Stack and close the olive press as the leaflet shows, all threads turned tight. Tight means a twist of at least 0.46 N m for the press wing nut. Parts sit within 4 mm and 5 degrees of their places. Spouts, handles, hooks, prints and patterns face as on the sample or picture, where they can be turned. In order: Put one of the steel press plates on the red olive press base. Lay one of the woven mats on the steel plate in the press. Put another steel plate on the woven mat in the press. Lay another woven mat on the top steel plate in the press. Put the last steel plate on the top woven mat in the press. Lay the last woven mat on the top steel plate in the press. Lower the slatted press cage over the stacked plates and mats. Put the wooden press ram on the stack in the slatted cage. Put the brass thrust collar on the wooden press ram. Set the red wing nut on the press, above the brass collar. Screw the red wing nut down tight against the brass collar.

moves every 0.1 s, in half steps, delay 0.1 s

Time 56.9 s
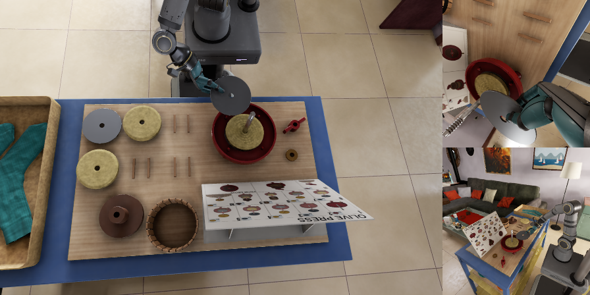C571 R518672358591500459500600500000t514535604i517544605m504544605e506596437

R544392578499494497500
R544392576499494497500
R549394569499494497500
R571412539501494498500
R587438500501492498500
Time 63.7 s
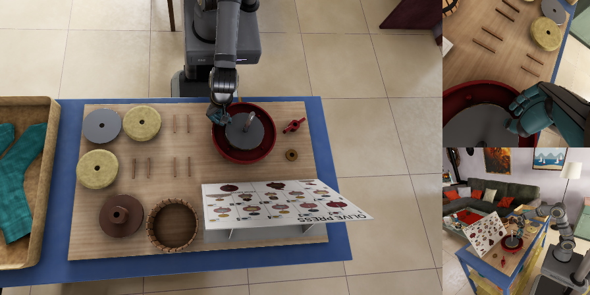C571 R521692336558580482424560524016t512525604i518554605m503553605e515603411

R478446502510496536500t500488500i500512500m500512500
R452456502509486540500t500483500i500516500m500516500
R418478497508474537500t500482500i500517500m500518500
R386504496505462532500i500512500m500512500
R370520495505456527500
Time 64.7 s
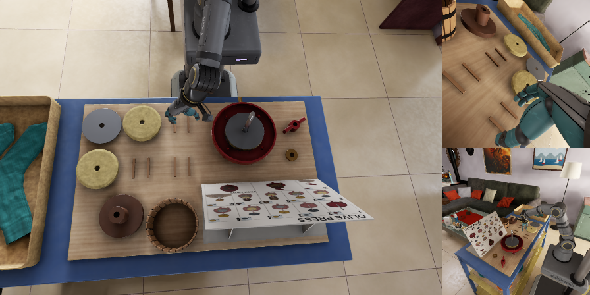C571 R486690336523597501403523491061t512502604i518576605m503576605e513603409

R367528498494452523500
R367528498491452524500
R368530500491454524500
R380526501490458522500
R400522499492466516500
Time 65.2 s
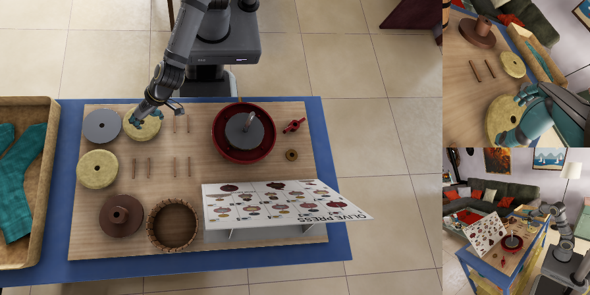C571 R455696335503600502411504455061t512502604i518576605m503576605e506605405

R430514498493476512500
R460508498
R485502499499494504500
hold
hold
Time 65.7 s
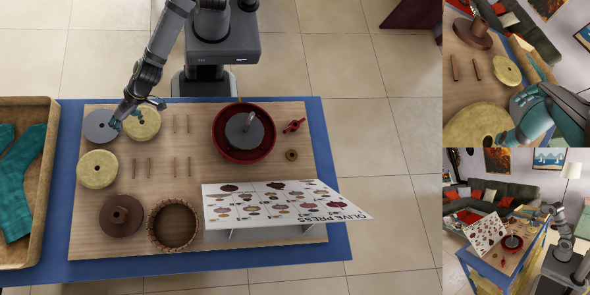C571 R444699335497600499418496443061t512502604i518576605m503576605e503607404

R500500500
R500502500
R500516500
R501530498
R503538499
R501538498
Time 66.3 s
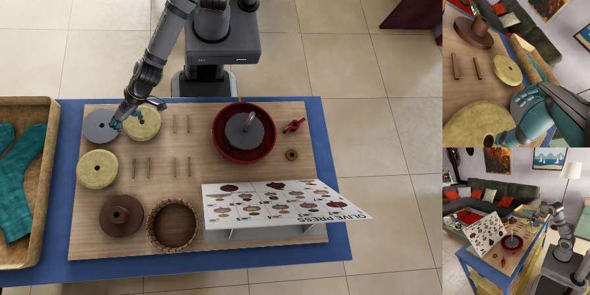C571 R444702335497600499418496443061t512502604i518576605m503576605e503608401

R500536500
R500534500498500499500
R500524500
hold
hold
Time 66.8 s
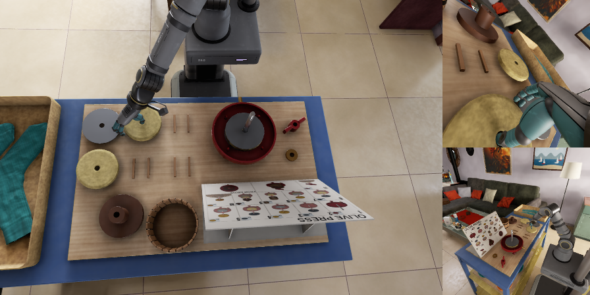C571 R444708335497600498418496443061t512502604i518576605m503576605e504611397

Rt500505500i500498500m500497500
Rt500507500i500496500m500495500
Ri500496500m500495500
Ri500496500m500496500
Rt500503500i500499500m500499500
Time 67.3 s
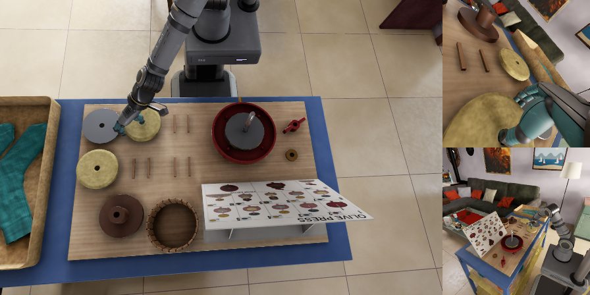C571 R444709335497600498418496443053t512507604i518573605m503572605e504611397

Rt501508500i500497500m500499500
Rt501512500i500495500m500497500
Ri499494500
R498496499t500512499i499493500m500495499
R498480499t500511499i499492500m500494499
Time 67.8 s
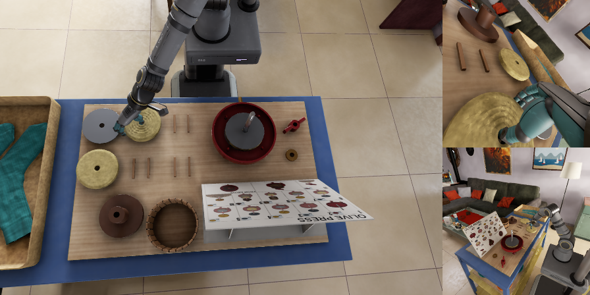C571 R444709335497600498418496443051t513509605i518572605m503572605e504611397

R498462499
R500446500
R502444501
R500460500
R500478500
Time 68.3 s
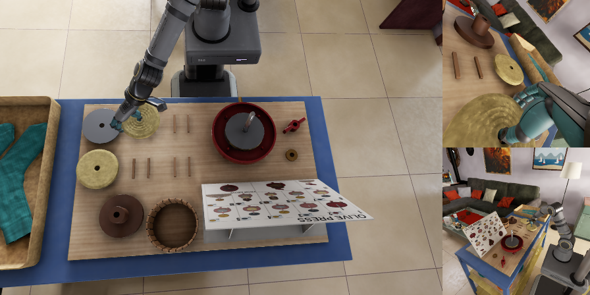C571 R444700335497600498418496443050t513509605i517572606m503572605e503607402

hold
hold
hold
R523492502501508498500
R549482505500516496500
R585470508498528493500
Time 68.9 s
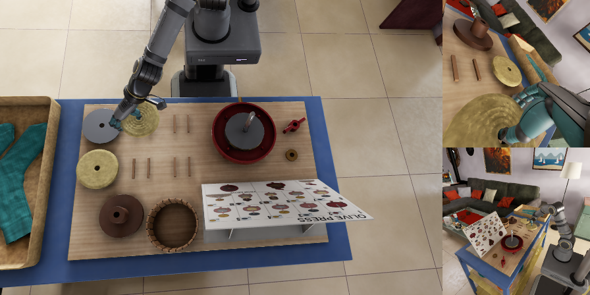C571 R444699335497600498417496444050t513509605i517572606m503572605e503606404

R608462512496536492500e545476544
R623458513495542492500
R630460518495544490500
R634468519495546490500
R636476518495546490500
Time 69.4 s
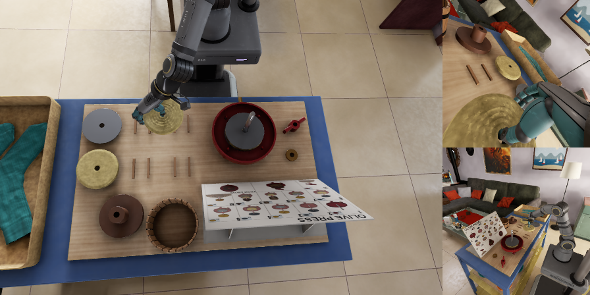C571 R468691338503600495405501469050t513509605i517572606m503572605e513601415

R639488517495546490500
R637496516495544492500t499511499i500493500m501496500
R630504516495540492500
R614508514496536494500
R584516510496526494500
